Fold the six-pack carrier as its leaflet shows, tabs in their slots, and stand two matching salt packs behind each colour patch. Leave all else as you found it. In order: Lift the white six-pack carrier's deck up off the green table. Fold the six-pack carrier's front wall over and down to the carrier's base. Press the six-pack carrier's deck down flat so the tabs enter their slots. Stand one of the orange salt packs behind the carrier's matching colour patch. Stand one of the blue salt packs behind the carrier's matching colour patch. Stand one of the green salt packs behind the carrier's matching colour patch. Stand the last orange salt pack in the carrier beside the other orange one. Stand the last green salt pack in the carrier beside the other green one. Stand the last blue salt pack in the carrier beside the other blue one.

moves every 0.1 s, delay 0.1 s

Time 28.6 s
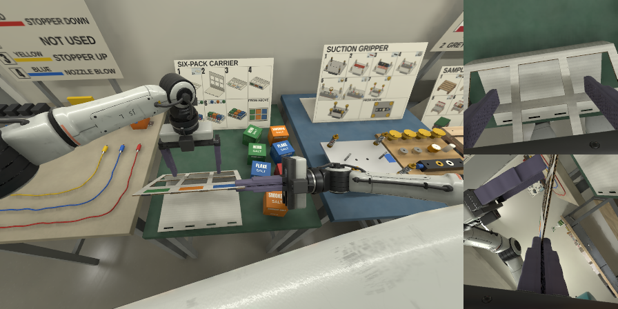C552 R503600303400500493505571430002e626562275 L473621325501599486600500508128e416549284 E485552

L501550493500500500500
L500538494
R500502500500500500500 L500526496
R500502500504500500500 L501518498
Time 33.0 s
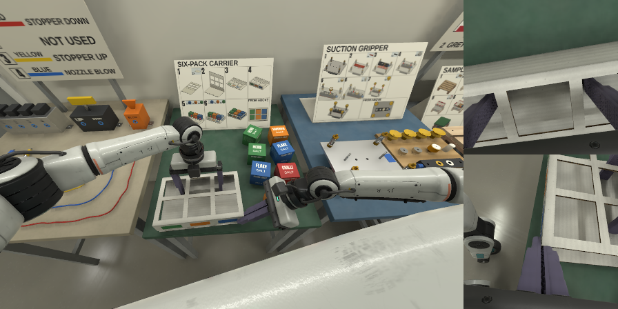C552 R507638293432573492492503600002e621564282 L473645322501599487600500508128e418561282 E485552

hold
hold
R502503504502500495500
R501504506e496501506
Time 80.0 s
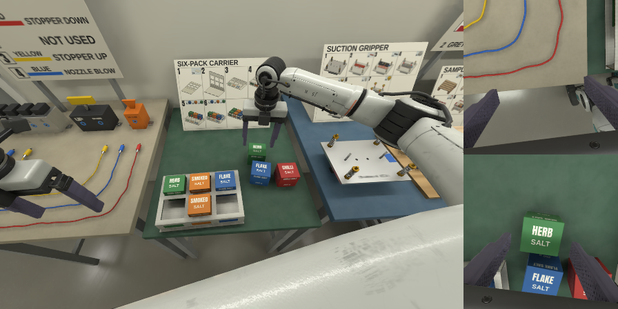C552 R526621357500600500600500490089e586557313 L402605289500600500600501510128e367540223 E485552

R500517501
R500524501500501500500
R500524500
R500518500500500500460
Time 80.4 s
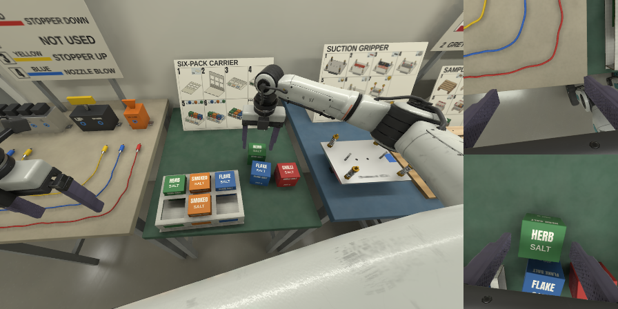C552 R526628358500600500599500490089e586560313 L402605289500600500600501510128e367540223 E485552

R500509500500500500460
R500503500501500500460
R500500500501500500460
R500500500500500500490
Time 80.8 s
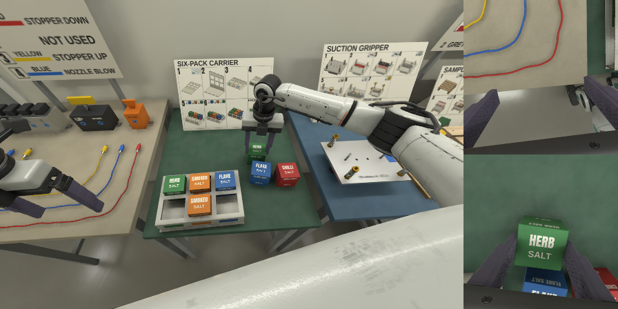C552 R526633358500600500599500490068e585562312 L402605289500600500600501510128e367540223 E485552

R500500500500500500490
R500500500500500500490
hold
hold
hold
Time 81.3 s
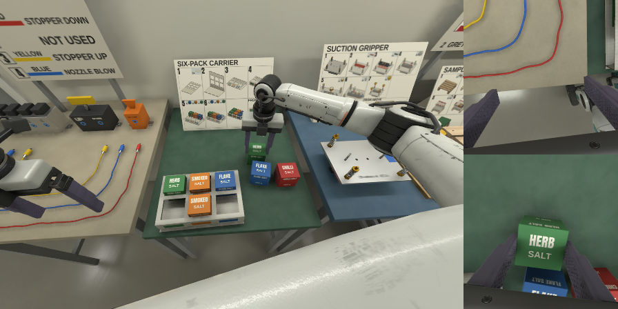C552 R526633358500600500599500490068e585562312 L402605289500600500600501510128e367540223 E485552

hold
R500488500
R499475499
R493462496501499501500
R487457490501497502500
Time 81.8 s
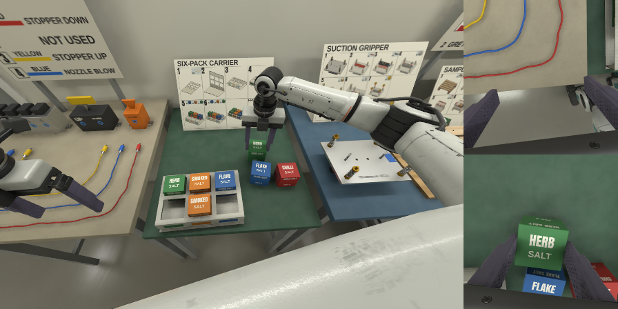C552 R525626357500600500599500490068e586560313 L402605289500600500600501510128e367540223 E485552

R478462482501497502500
R470472475501497502500
R464484471501497501500
R462492469501497501500
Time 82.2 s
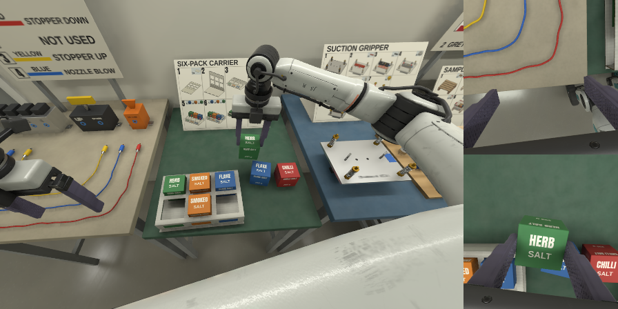C552 R515611348497600503600503495068e585555315 L402605289500600500600501510128e367540223 E485552

R462498468501497502500
R462500468501497502500
R461500467501497502500
R461499467501497502500
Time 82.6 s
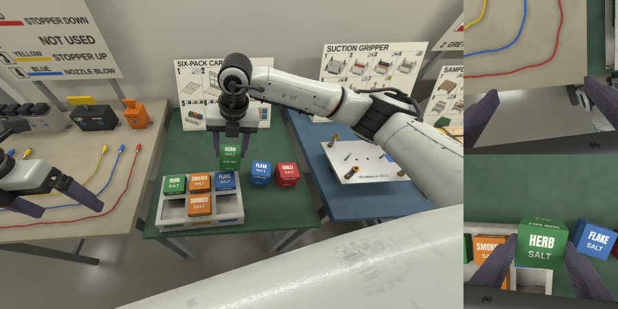C552 R497610334495600504600505499068e575557317 L402605289499600500600501510128e367540223 E485552

R461499468501497502500
R462499468501498502500
R462499468502497502500
R461499468502497502500
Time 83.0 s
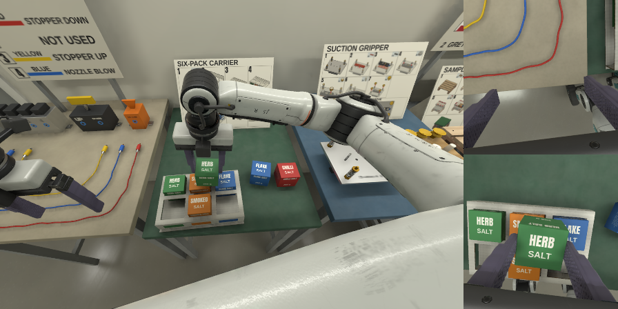C552 R480610320492600506600507503068e561559318 L402605289499600500600501510128e367540223 E485552

R461500468501497502500
R462501468501497502500
R466505471502498501500
R471509476502498501500
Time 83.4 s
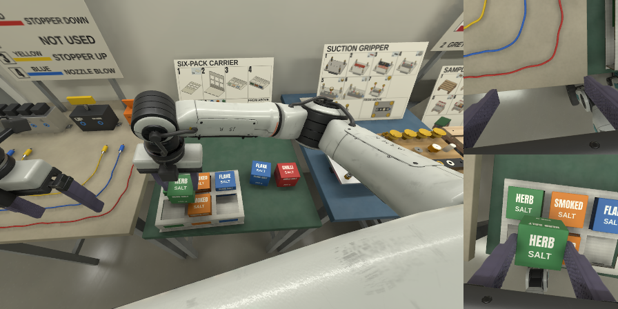C552 R463611306490599508599509508068e544559316 L402605289499600500600501510128e367540223 E485552

R480513483
R489514491500499502500
R496509496
hold
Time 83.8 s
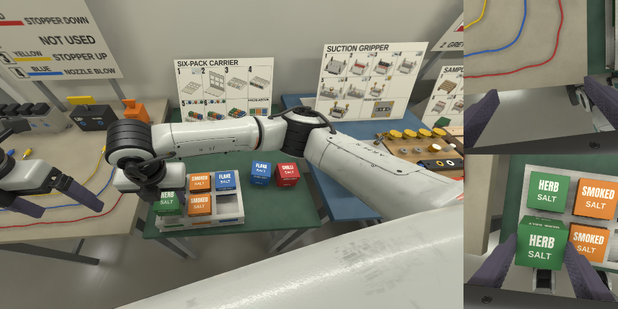C552 R456617300489599509599510510068e535562312 L402605289499600500600501510128e367540223 E485552

hold
hold
R500500500
R500502500
R500504499
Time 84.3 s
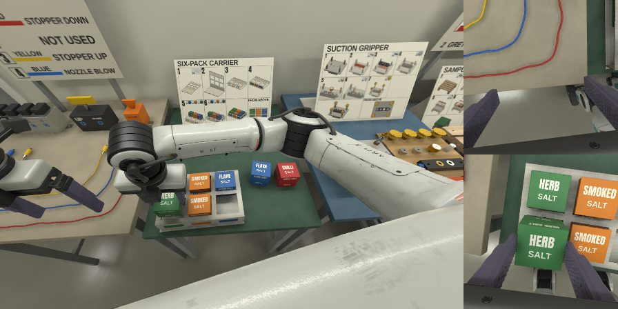C552 R456617300488599509599511510068e535562312 L402605289500600500600500510128e367540223 E485552

R501504499
R502505499
R503505498500500499500
R502505499499500498500
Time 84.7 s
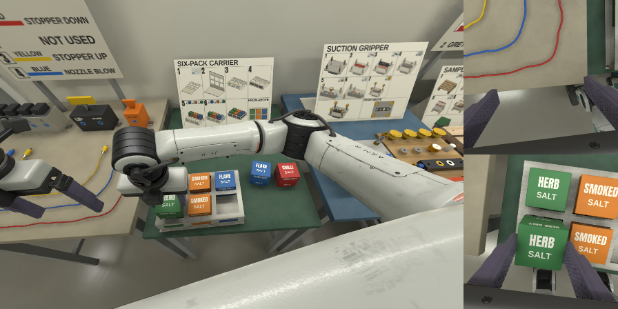C552 R456619299488599509599511510068e536564312 L402605289500600500600500510128e367540223 E485552

R499506500497500497500
R497509502495500495500
R496511502494500493500
R497516502496500494500
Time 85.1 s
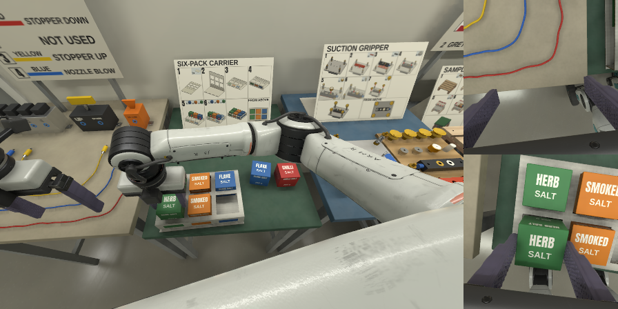C552 R456623300494600505599506509068e533564311 L402605289499600500600501510128e367540223 E485552

R497519502498500497500
R499517501499500499500
R500512501
hold
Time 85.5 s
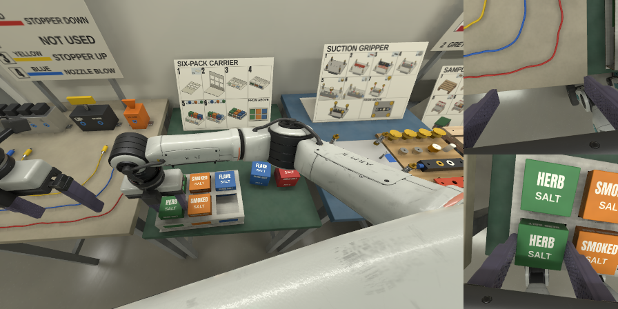C552 R455631300500600500600500509068e529566308 L402605289499600500600501510128e367540223 E485552

hold
R500500500
hold
R500500500500500500514
R500500500500500500507
hold
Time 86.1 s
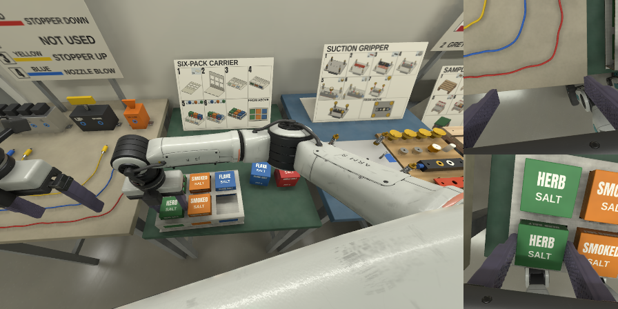C552 R455632301500600500600500509068e529567308 L402605289500600500600500510128e367540223 E485552

hold
hold
hold
hold
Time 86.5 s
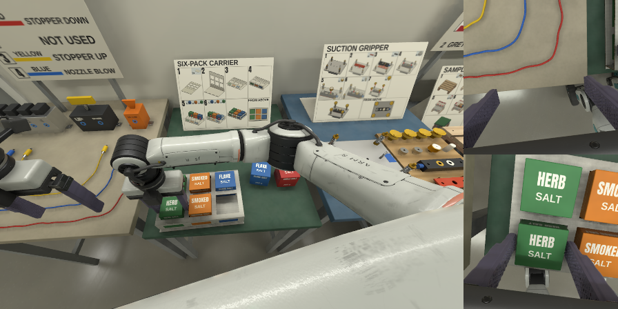C552 R455632301500600500600500509075e529567308 L402605289500600500600501510128e367540223 E485552

hold
R500487500
R502474501500499500508
R512476506500496500500
R524484511500493500500
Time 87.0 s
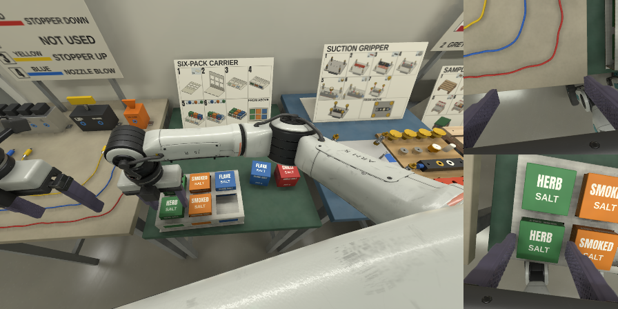C552 R456625301500600500599500511075e530564309 L402605289500600500600500510128e367540223 E485552

R530491514500488500500
R532496515500484500500
R532499515500483499500
R532500515499482499500
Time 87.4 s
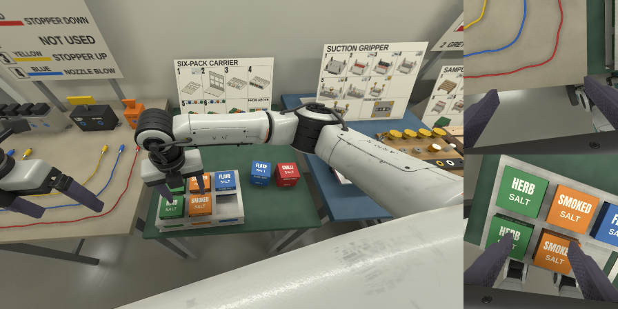C552 R467621306499600501596500527083e542562314 L402605289500600500600500510128e367540223 E485552

R532500516499482499500
R532500516500483500500
R532500515500483500500
R533500515500483499500
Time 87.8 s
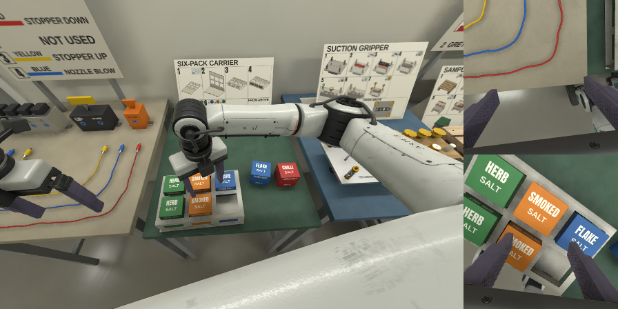C552 R483621314499600500584500555083e557560317 L402605289500600500600500510128e367540223 E485552

R533500516500483499500
R532500516500483500500
R532500515500482500500
R532500515500482499500
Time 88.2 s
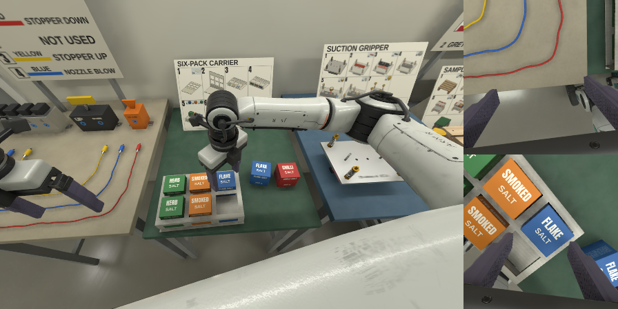C552 R498621321499600500566500575083e571557317 L402605289500600500600500510128e367540223 E485552

R532500516500483499500
R532500516500483500500
R532500515500483500500
R532500515500483499500
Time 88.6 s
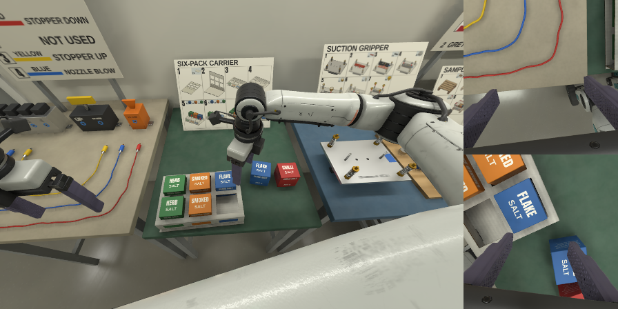C552 R512621328500600501544500590083e585555315 L402605289500600500600500510128e367540223 E485552

R530500514500484499500
R526500513500486500500
R520500510500489500500
R515500507500492500500
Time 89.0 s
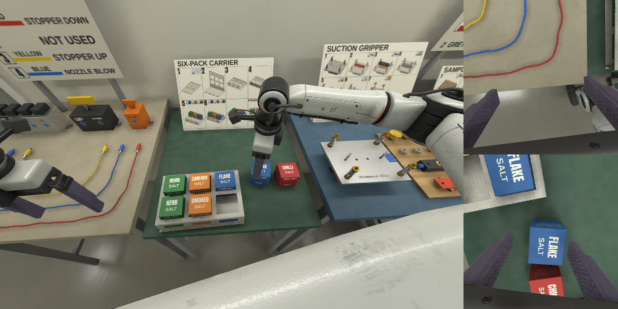C552 R524621334500600500522500598083e595552311 L402605289500600500600500510128e367540223 E485552

R508500504
hold
R500500500500500499500
hold
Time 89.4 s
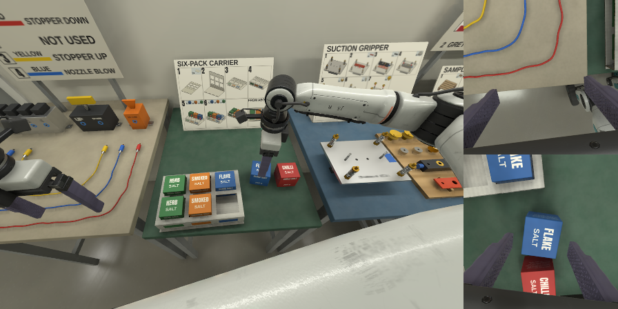C552 R527621335499600500517500599083e598552309 L402605289500600500600500510128e367540223 E485552

R500500500500500500500
R500502500
R500512500
R500522500
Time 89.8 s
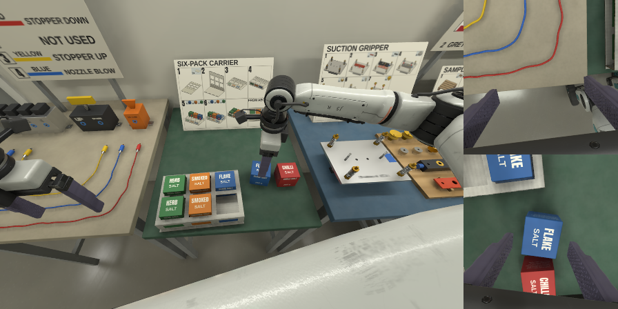C552 R527622335500600500517500599083e598552309 L402605289500600500600501510128e367540223 E485552

R500524500
R500521500500500500460
R500514500500500500460
R500506500500500500460
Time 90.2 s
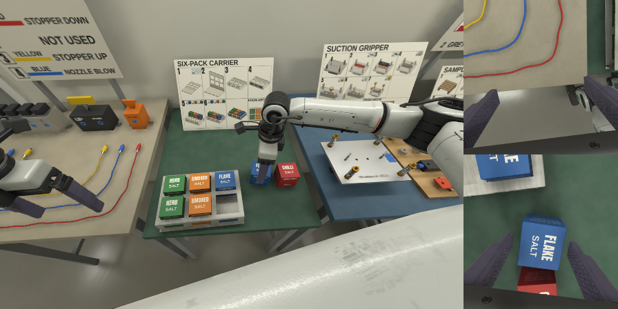C552 R527632335500600500517500599083e597556309 L402605289500600500600501510128e367540223 E485552

hold
R500500500500500500460
R500500500500500500460
R500500500500500500490
R500500500500500500490
R500500500500500500490
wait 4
R500489499501499500500
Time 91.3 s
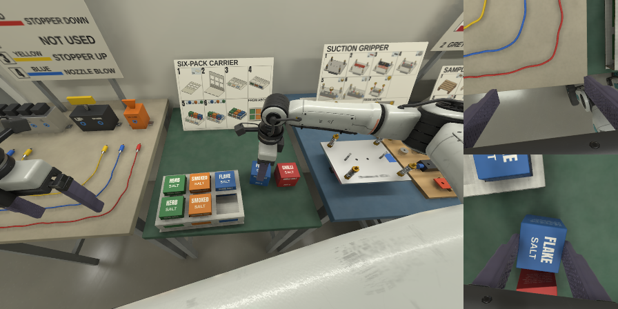C552 R527633335500600500517500599062e597556309 L402605289500600500600501510128e367540223 E485552

R499476499501498501500
R494464496501496502500
R490458490502495502500
R483462482503494503500
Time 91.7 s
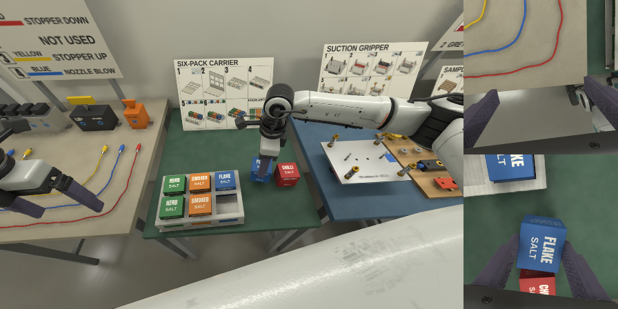C552 R526624334499600501514499599062e598553309 L402605289500600500600501510128e367540223 E485552

R476471475502493503500
R471483469502493502500
R468491466502494502500
R468498465502494503500
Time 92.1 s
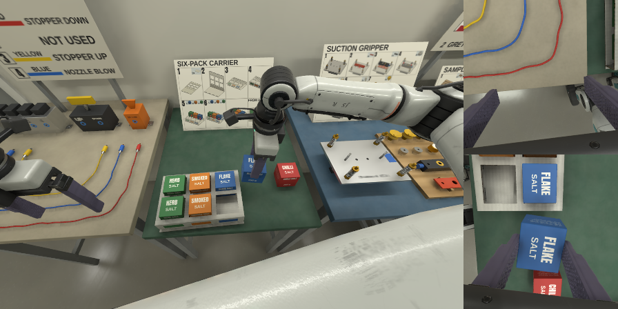C552 R517611324495600505504495600062e595550312 L402605289499600500600501510128e367540223 E485552

R469502466502494503500
R471506469502494502500
R475509473502495502500
R484513482501496502500
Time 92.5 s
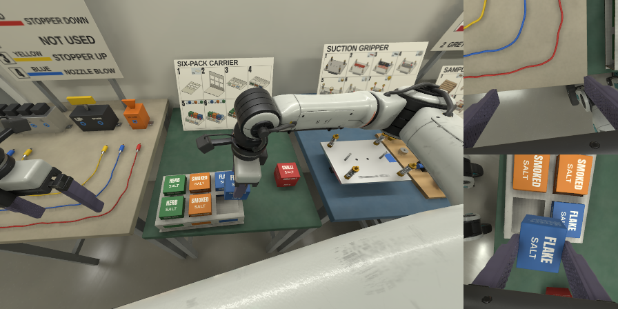C552 R503612309491599508495491599062e583553316 L402605289499600500600501510128e367540223 E485552

R491514490
R496509496500499501500
hold
R501499500
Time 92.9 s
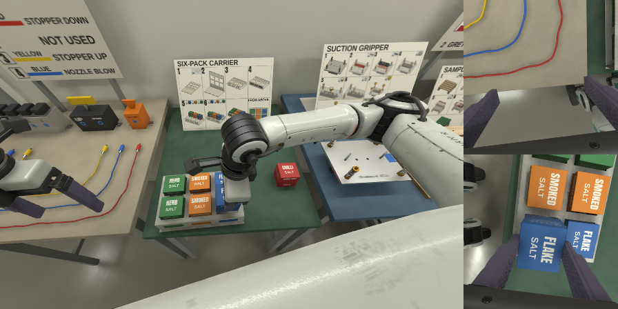C552 R498617304489599509492490599062e578557316 L402605289499600500600501510128e367540223 E485552

hold
hold
hold
R500501500
R500502500
